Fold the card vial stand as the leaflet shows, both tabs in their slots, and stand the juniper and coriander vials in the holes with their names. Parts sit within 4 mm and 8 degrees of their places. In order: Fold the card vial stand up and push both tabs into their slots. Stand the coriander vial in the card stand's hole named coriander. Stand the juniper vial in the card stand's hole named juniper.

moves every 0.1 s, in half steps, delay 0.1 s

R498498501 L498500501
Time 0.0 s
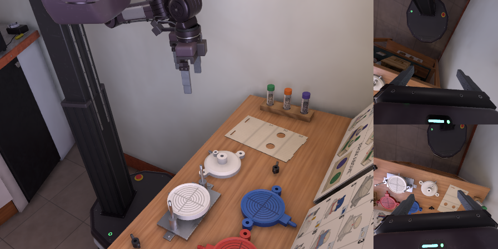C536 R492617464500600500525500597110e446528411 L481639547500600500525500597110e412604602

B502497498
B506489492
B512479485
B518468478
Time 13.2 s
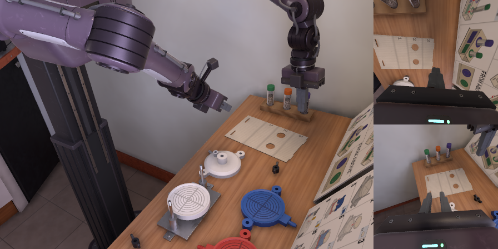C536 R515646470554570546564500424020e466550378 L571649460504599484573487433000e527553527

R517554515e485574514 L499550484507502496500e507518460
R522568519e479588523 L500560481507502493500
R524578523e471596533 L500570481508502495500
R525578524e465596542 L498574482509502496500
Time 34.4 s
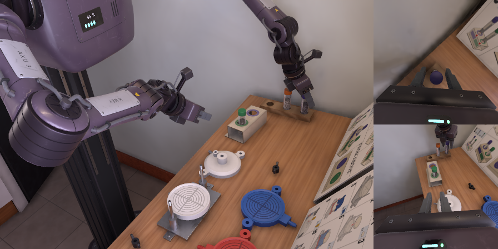C536 R499642456556567549565500424020e439569352 L590668502542591505512500401050e521555540

hold
hold
hold
hold
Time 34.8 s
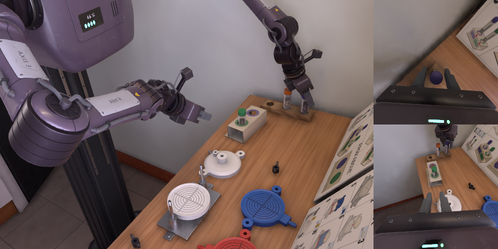C536 R499642456556567549565500424020e439569352 L590668502542591505512500401030e521555540

hold
L497494499
L497474499
L497450499
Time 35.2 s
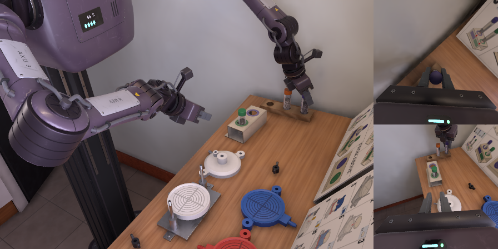C536 R499642456556567549565500424020e439569352 L590666502542591505512500401026e521554541

L497424499
L489410498
L459426488
L429452479
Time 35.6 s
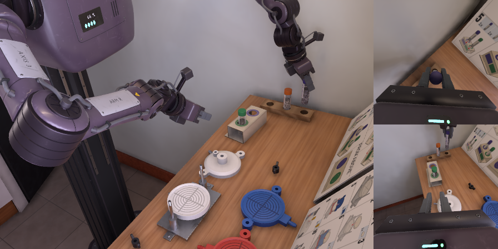C536 R499642456556567549566500424020e439569352 L587650501542591505512500401026e517547549

L409480480
L399496484
L395504491
L395506496
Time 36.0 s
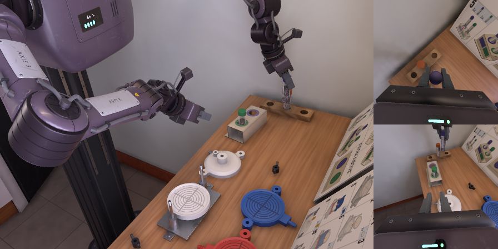C536 R499642456556567549565500424020e439569352 L566648498542591505512500401026e511546555

L399506498
L406504498
L428502499
L451502498
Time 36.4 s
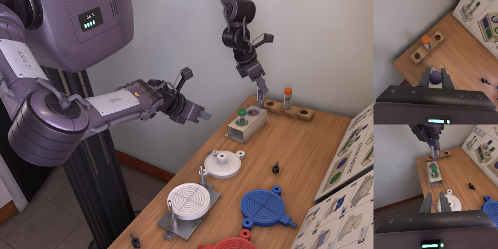C536 R499642456556567549566500424020e439569352 L546649497542591505512500401026e507545559

L473502498
L490500499
L496498500
hold
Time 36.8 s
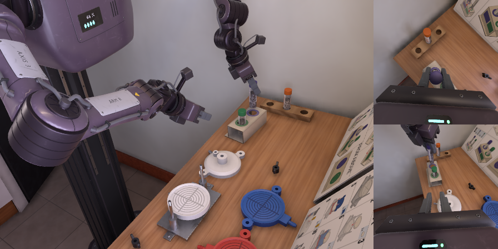C536 R499642456556567549565500424020e439569352 L543649497542591505512500401026e507545559

hold
hold
L498510497
L497522495
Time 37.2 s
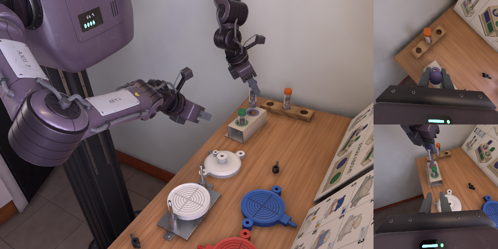C536 R499642456556567549565500424020e439569352 L543650497542591505512500401026e507545559

L496530498
L497534499
L497540499e520510483
L497544499
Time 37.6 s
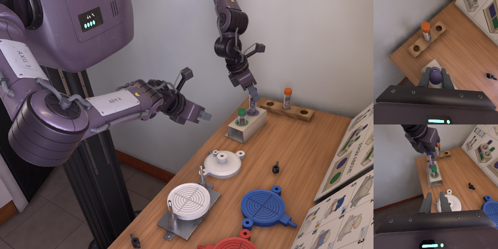C536 R499642456556567549566500424020e439569352 L543659497542591505512500401026e510548556

L500542500
L496540500
L497524499
L496510500
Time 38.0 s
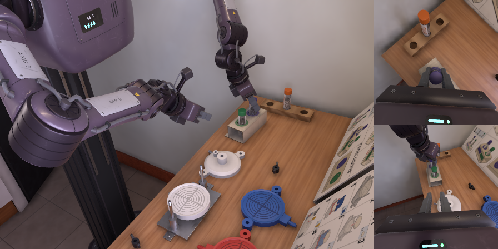C536 R499642456556567549565500424020e439569352 L543667497542591505512500401026e513551552

L497502499
L497500499
hold
hold
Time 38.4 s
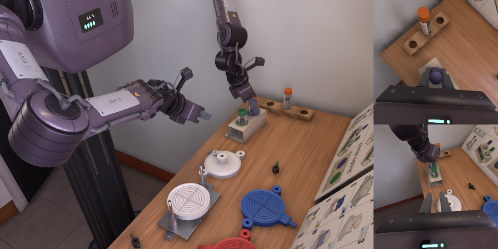C536 R499642456556567549565500424020e439569352 L543668497542591505512500401026e513551552

L497498499500500500524
hold
hold
hold
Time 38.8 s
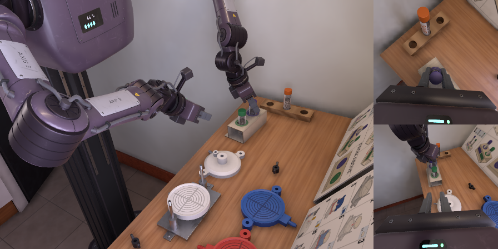C536 R499642456556567549565500424020e439569352 L543668497542591505512500401036e513551552

hold
hold
L497486499
L497462499
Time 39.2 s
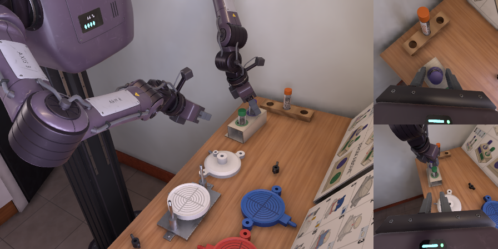C536 R499642456556567549565500424020e439569352 L543667497542591505512500401050e513551553

L497436499
L498414501
L497402502
L497402502
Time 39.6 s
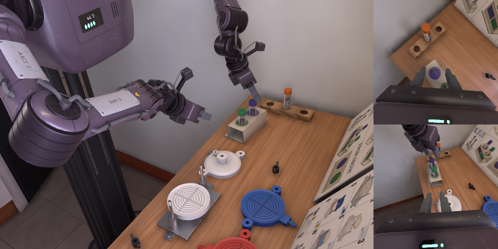C536 R499642456556567549566500424020e439569352 L543649497542591505512499401050e507545559

L497418502
L498440501
L498464501
L497484499
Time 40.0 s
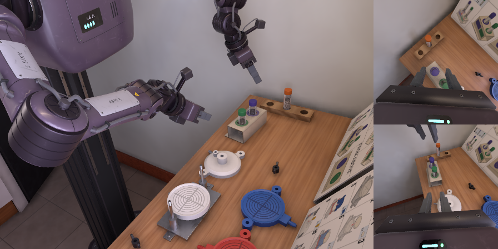C536 R499642456556567549565500424020e439569352 L543636498542591505512500401050e503542563

L497494499
hold
L497498499
hold
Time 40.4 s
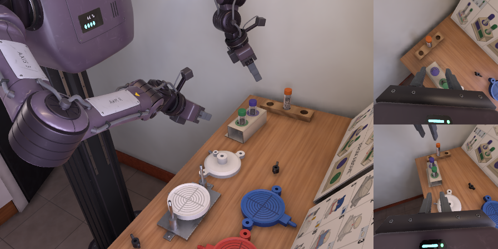C536 R499642456556567549565500424020e439569352 L543635497542591505512500401050e503542563

hold
hold
hold
hold
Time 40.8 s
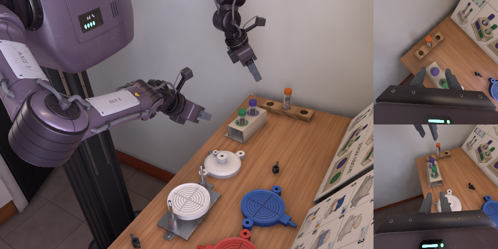C536 R499642456556567549565500424020e439569352 L543635497542591505512500401050e503542563

hold
hold
hold
hold
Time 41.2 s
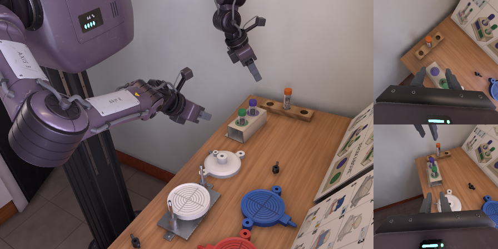C536 R499642456556567549565500424020e439569352 L543635497542591505512500401050e503542563

hold
hold
hold
hold
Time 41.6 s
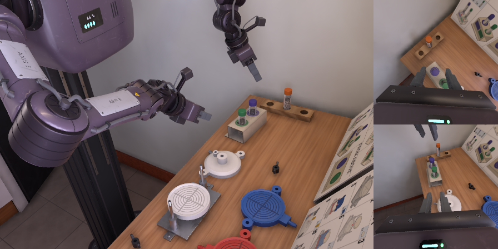C536 R499642456556567549565500424020e439569352 L543635497542591505512500401050e503542563

hold
hold
hold
hold
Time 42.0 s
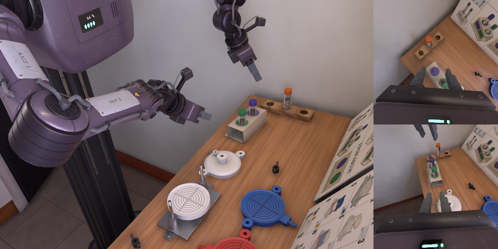C536 R499642456556567549565500424020e439569352 L543635497542591505512500401050e503542563

done
